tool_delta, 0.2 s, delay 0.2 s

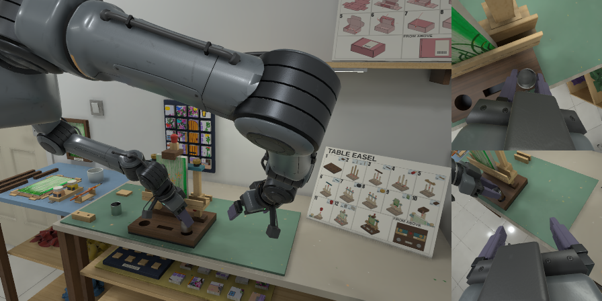R 65 401 755, -28 68 68, 92 0 39, 94. L -135 516 909, 39 87 31, 62 1 -79, 39. Base. Camera 605, 0 29 96, 100 0 0

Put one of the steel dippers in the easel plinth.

R500500500 L498500502500500500461 B500500500
